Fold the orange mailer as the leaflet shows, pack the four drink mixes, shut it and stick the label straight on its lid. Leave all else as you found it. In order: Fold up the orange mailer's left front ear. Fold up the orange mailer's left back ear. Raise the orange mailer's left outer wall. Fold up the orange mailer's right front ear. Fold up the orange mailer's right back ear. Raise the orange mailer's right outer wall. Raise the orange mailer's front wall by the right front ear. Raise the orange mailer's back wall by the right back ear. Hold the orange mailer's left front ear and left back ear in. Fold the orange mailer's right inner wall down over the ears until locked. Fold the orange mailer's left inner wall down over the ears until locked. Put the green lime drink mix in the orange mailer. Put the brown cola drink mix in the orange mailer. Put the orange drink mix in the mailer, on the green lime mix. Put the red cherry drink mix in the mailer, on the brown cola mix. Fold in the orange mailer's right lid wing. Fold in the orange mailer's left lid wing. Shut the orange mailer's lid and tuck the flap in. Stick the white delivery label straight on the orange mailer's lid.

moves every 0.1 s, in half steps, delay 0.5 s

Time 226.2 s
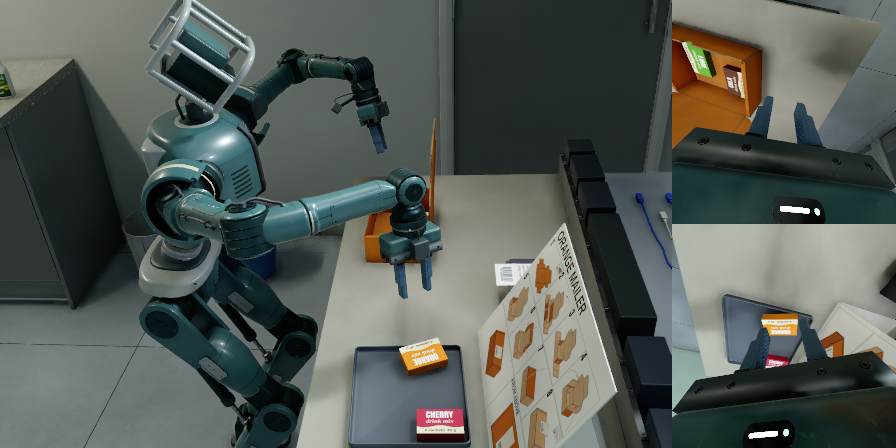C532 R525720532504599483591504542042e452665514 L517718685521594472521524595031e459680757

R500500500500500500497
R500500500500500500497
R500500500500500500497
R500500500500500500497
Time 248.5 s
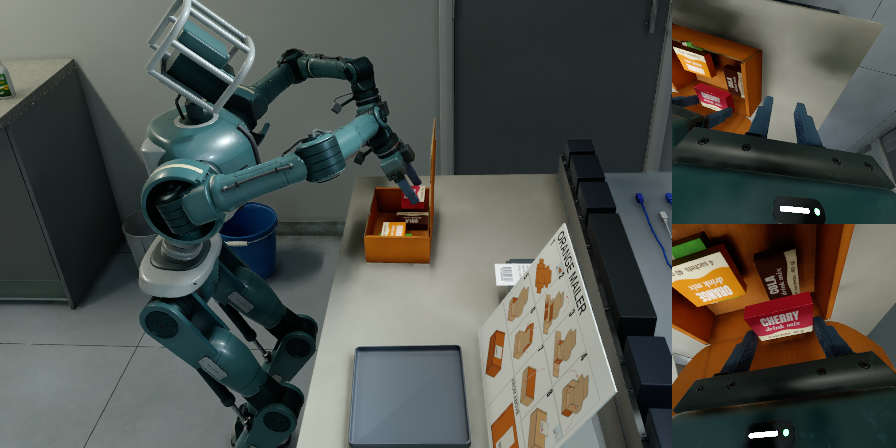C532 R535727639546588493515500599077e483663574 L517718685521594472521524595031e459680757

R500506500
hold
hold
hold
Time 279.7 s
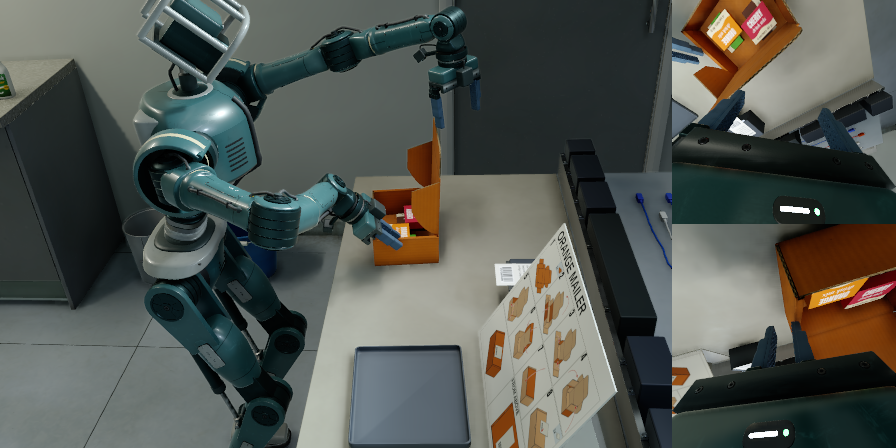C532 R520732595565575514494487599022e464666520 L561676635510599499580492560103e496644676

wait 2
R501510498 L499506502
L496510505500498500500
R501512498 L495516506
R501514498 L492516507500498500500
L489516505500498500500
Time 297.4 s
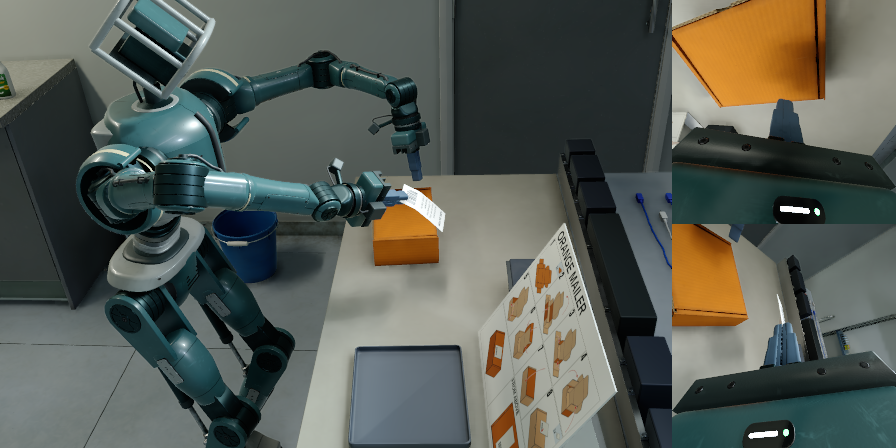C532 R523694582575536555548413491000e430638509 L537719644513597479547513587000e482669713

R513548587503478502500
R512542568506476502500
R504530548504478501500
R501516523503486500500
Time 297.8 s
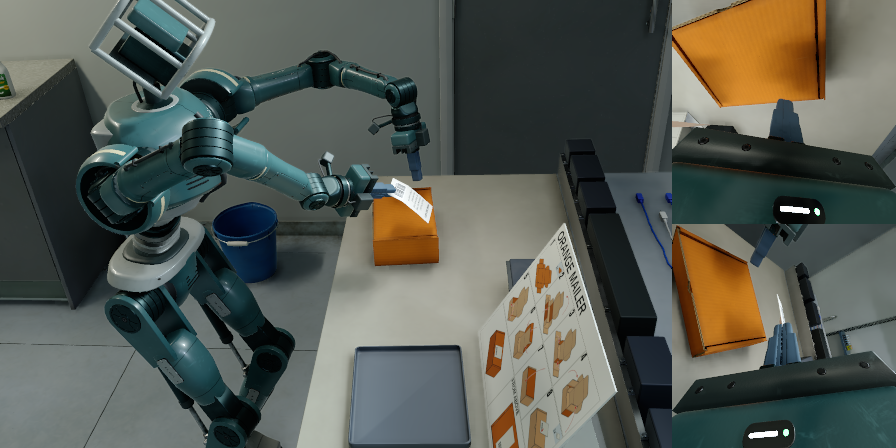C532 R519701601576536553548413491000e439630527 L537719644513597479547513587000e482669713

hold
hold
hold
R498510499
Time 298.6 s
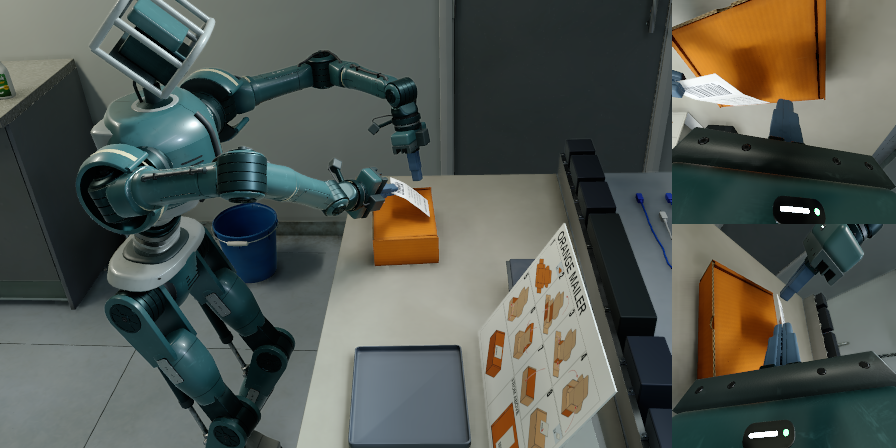C532 R520711620564535568550413498000e451648532 L537719644513597479547513587000e482668713

R481538499 L496516435
R486536499 L495516436
R490532500e504526498 L495516442
R494526501e502528494 L498516462
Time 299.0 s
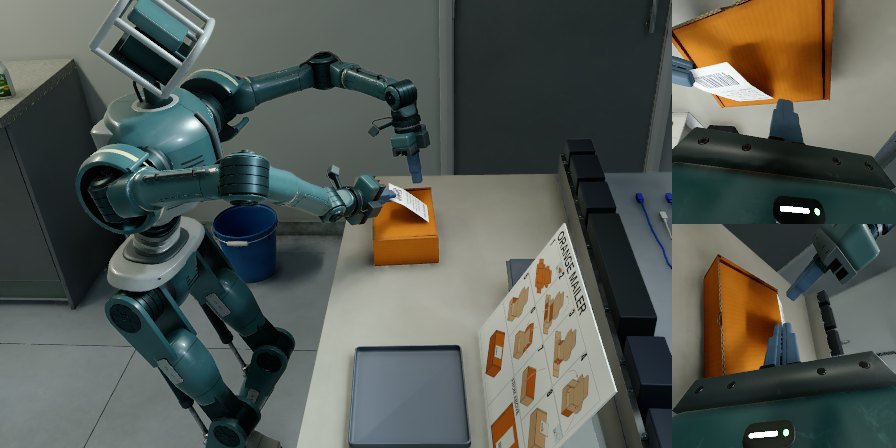C532 R518717620565535568550413497000e451650533 L536720640513597479547513587000e483669712

R497520500e500528490 L500516480
Re499516492 L500524493500500500500
R500504500 L500534500
L499534502
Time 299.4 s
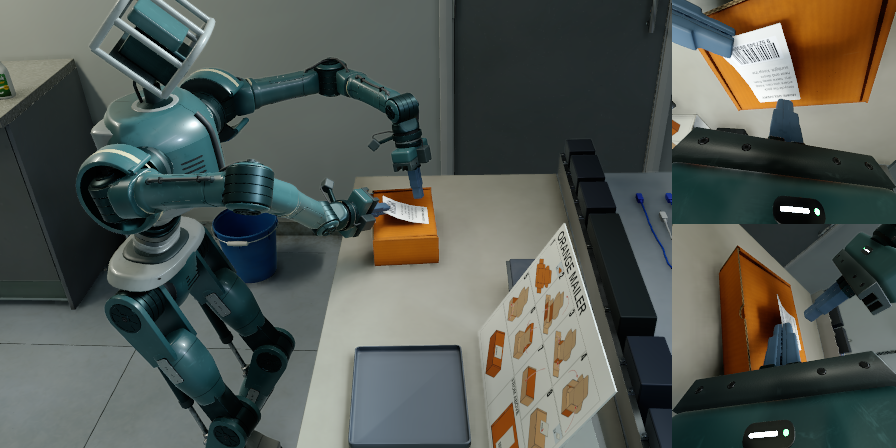C532 R515724620565535567550413497000e453654533 L536723627513597479547513587000e487670703

L502526501
L500516500
L500508500
hold
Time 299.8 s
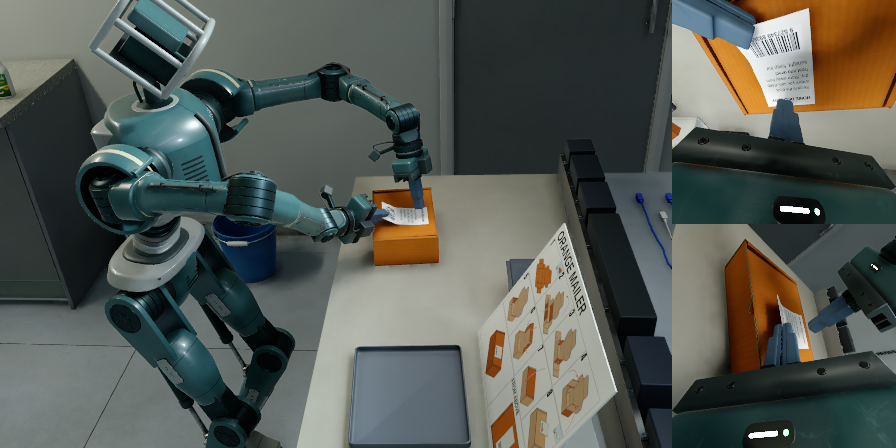C532 R514728620565535567550413497000e453660532 L536728623513597479548512587000e489672698

hold
R500498500499500502515
R498494499
R492492494
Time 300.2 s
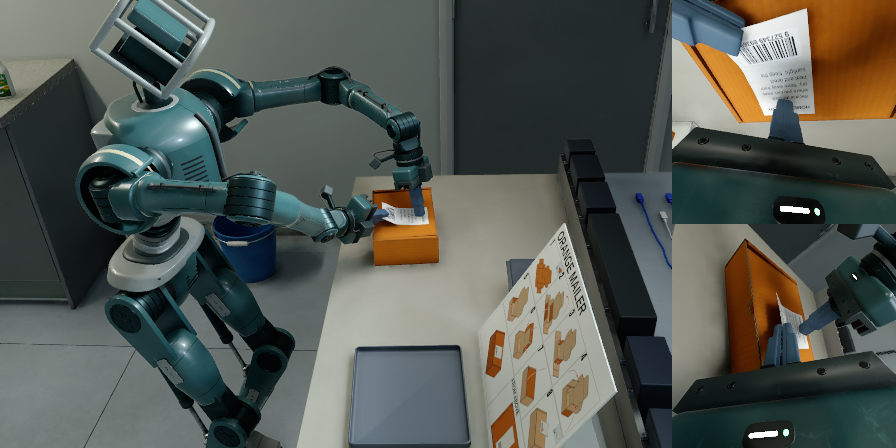C532 R514728620565535567550413497000e453660531 L536732623513597479548512587000e489674698

R487488488
R479480472
R469474458
R463458438 L500498500
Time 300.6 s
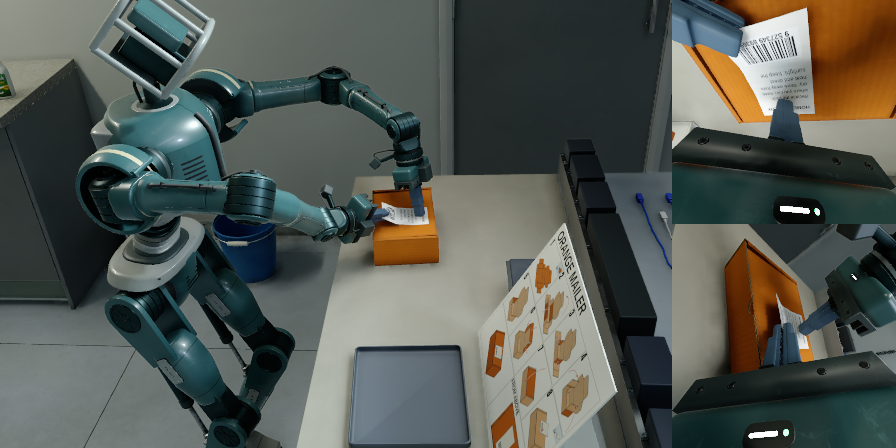C532 R514727620565536567550413498006e453659532 L536732623513597479548512587000e489674698

R462448430 L497490500
R469452438 L484484501e496486512
R478464456 L469486502
R489480477 L458496504
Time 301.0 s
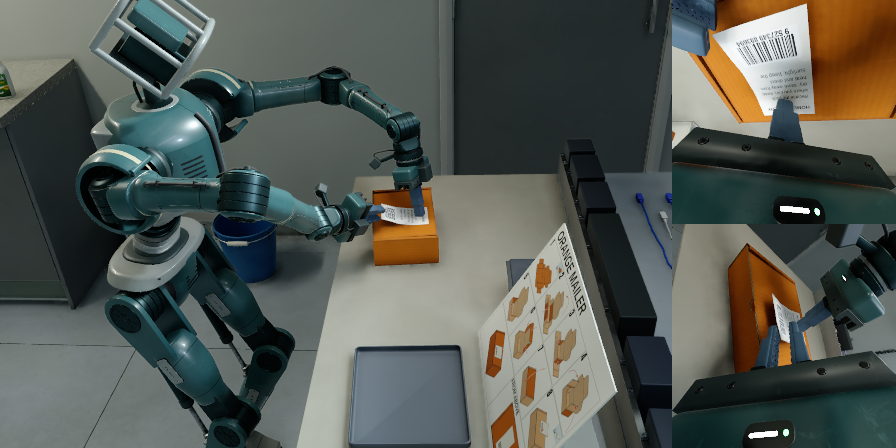C532 R510724616565536567550414498015e451656529 L536732623513597479548512587000e489674698

L456506502
L470514503
L487518501
L497508500
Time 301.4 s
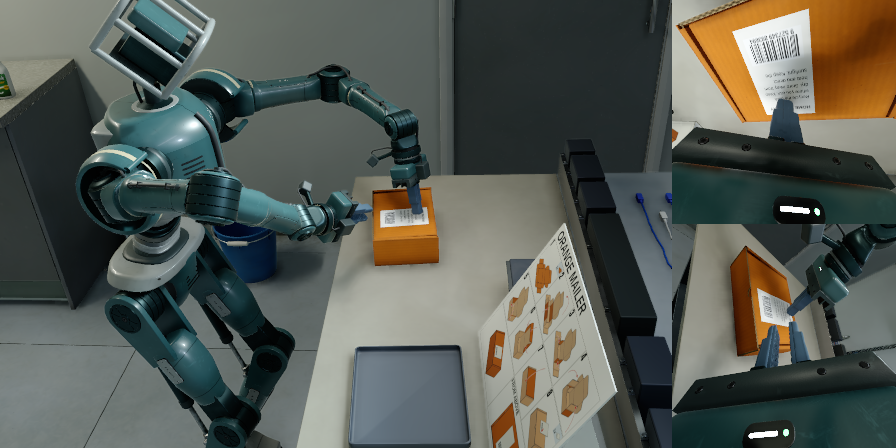C532 R503714602565536567550413497015e440648515 L534730623513597479548512587000e489673699

L498496499
L488486499
L477484501
L460492503
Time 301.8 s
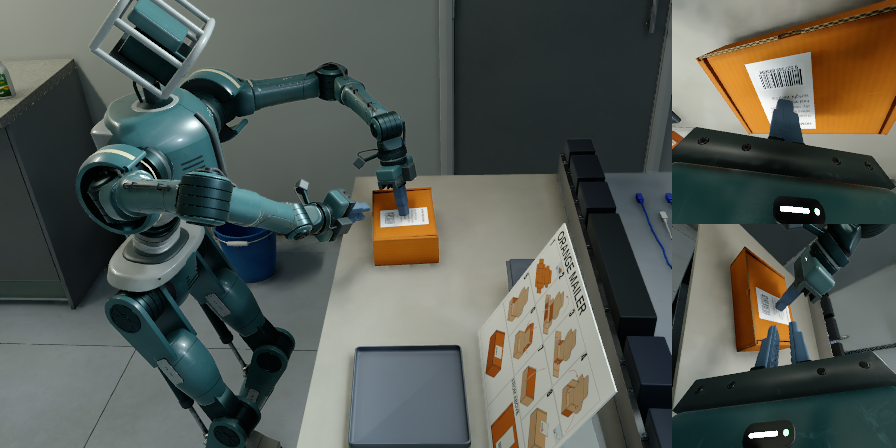C532 R502713601565536567550414498015e437647512 L526732624513597479548512587000e487673703

L452504502
L464514501
L484520501
L497516500
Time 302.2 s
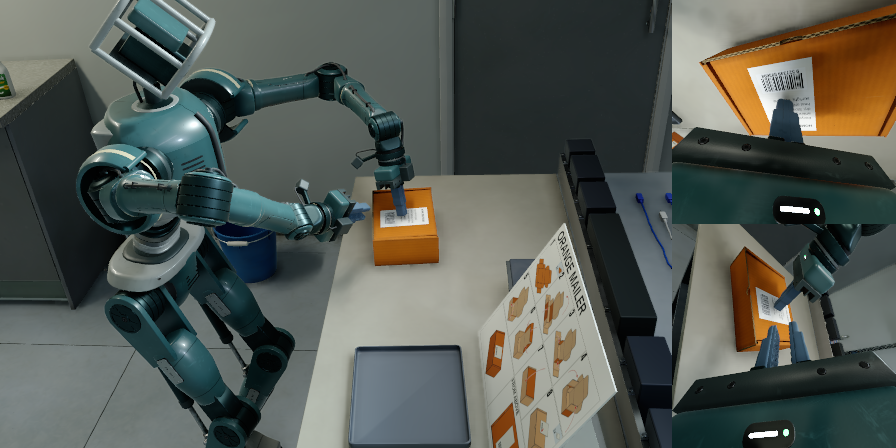C532 R502713601565536567550414497015e437647512 L524731623513597479548513587000e487673703

L500510500
hold
hold
R500494493500500500540 L500486500502500501540e502488497
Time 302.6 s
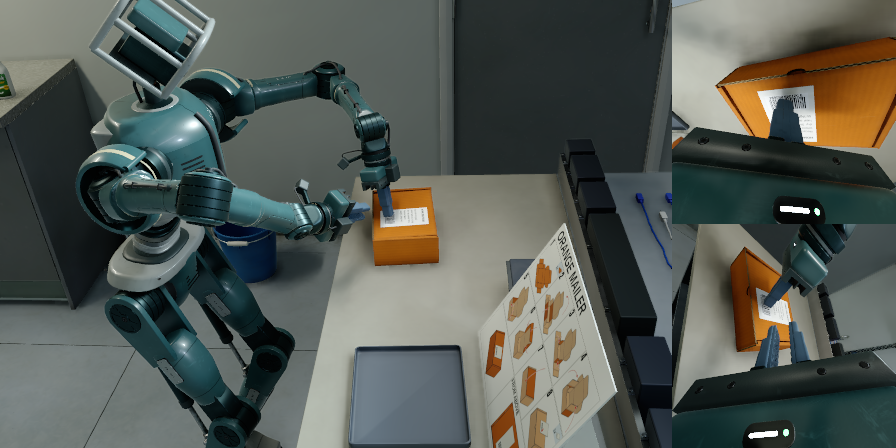C532 R502713601565536567550414498015e437647512 L517732624513597479548513587000e485673706

R499484487500500500540 L498466503500500500540e499478504
R499474484501500498540 L486448512500500500540
R499470484 L470442528500500500540
R499478487 L454446543500500500540
R500488493 L444454553500500500535
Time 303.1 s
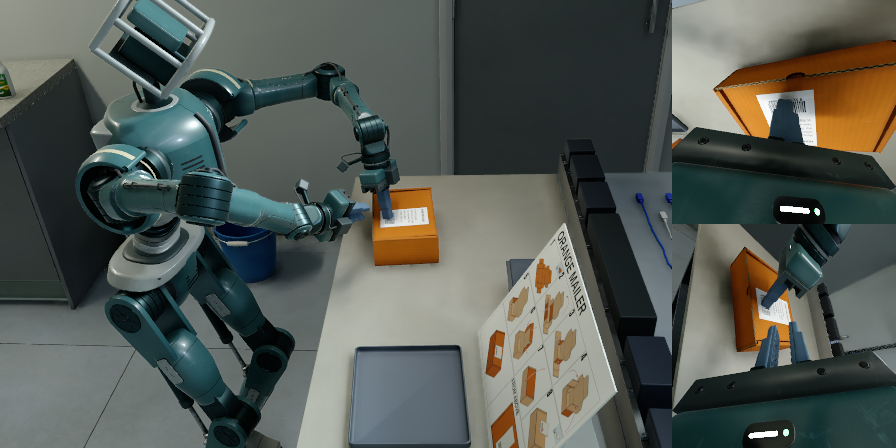C532 R502713601565536567550414498015e437647512 L517733624513597479548513587000e485674706

L449464549
R500498500 L460474538
L479486519
hold
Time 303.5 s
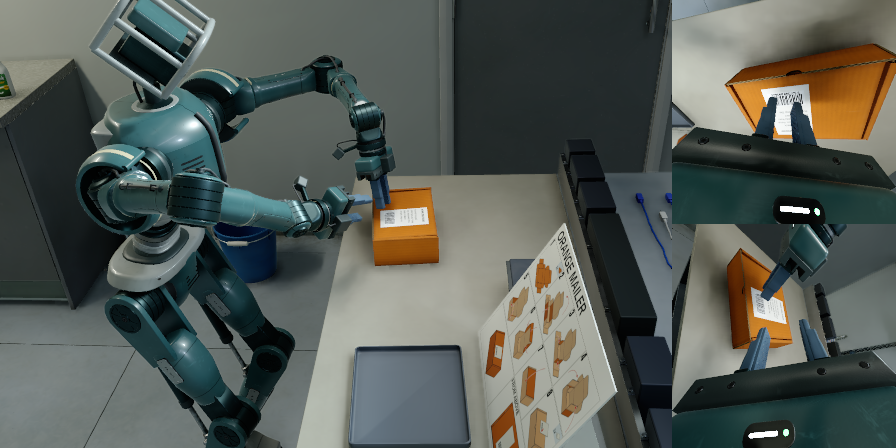C532 R502708598565535567550413497046e434645509 L513724627513597479547512587026e484670710

L500500500
hold
hold
hold
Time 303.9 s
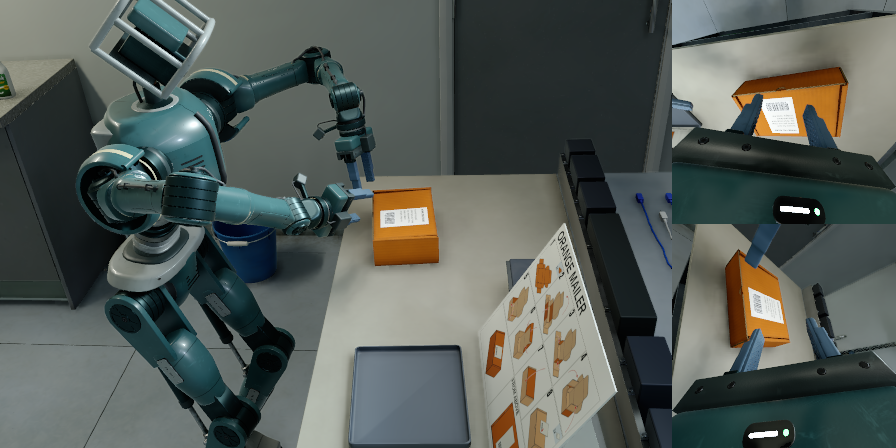C532 R502707597565535567550413497059e432644509 L503715636513597479547513587061e477667720

hold
L502498501
hold
hold
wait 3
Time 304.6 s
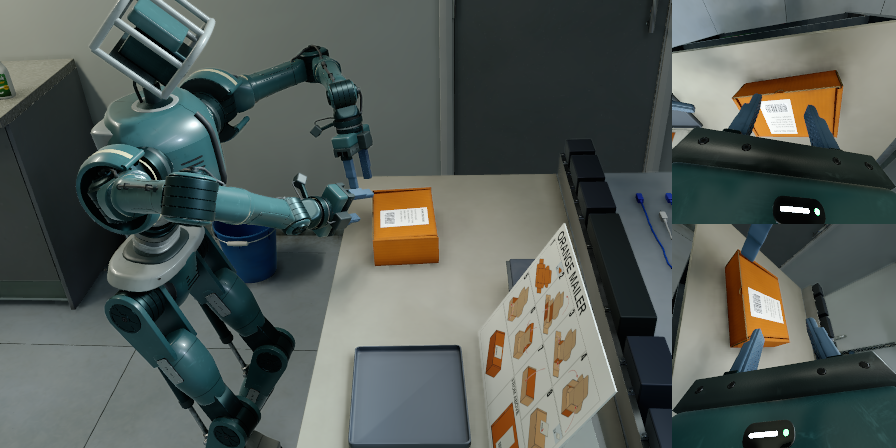C532 R502707597565535567550413497059e432644509 L502715637513597479547513587061e476667721

hold
hold
hold
hold
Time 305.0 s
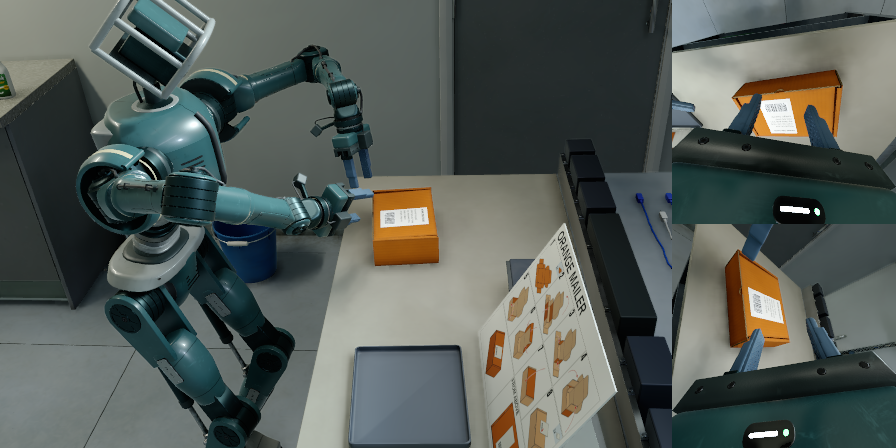C532 R502707597565535567550413497059e432644509 L502714637513597479547513587061e476667721

hold
hold
hold
hold
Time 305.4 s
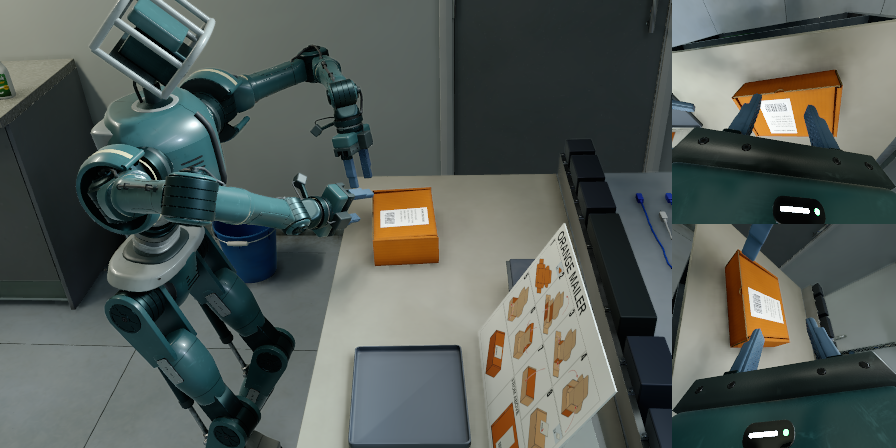C532 R502707597565535567550413497059e432644509 L502714637513597479547513587061e476667721

done
